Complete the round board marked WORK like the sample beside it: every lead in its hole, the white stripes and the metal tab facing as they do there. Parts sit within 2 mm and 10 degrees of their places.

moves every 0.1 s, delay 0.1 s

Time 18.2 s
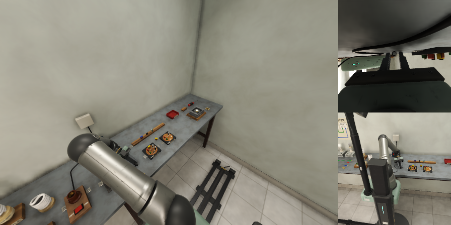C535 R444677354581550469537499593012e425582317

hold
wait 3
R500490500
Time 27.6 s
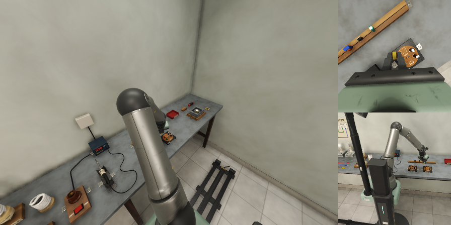C535 R485663413501593536599495513015e466547328

R509502504500535503500
R509502505500534503500
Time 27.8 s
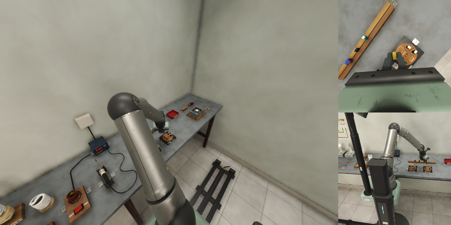C535 R487663414508593535599497486015e458552328

R509503505500534502500
R508506504500531501500
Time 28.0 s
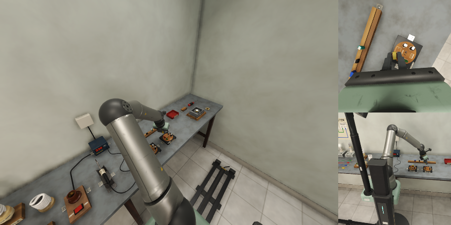C535 R489663415515594532592499461015e450558328

R507509503500526501500
R505513502500518501500
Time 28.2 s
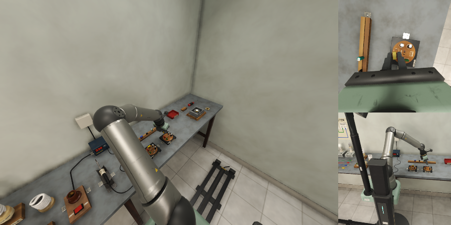C535 R490665416521594528581499441015e445565329

R503516501500510500500e489520507
R501511501
